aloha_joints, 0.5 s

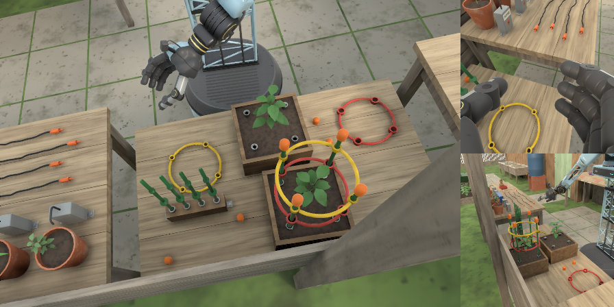R joints -45 75 -47 123 -115 14 -57, 640 -200 401, 34 -78 -53, -93 -37 -4, 69, tips 0 -53 176, 30 39 178, 0 39 178, -30 39 178. Torso joints 752. Base. Camera 1237 57 1158, -43 -6 -90, 8 99 -11
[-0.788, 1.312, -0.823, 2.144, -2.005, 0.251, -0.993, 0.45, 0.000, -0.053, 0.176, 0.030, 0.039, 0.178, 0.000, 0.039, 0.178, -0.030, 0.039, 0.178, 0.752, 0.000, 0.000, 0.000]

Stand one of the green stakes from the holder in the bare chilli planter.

[-0.793, 1.394, -0.714, 2.123, -2.214, 0.632, -0.865, 0.23, 0.000, -0.032, 0.176, 0.030, 0.025, 0.178, 0.000, 0.025, 0.178, -0.030, 0.025, 0.178, 0.752, 0.000, 0.000, 0.000]
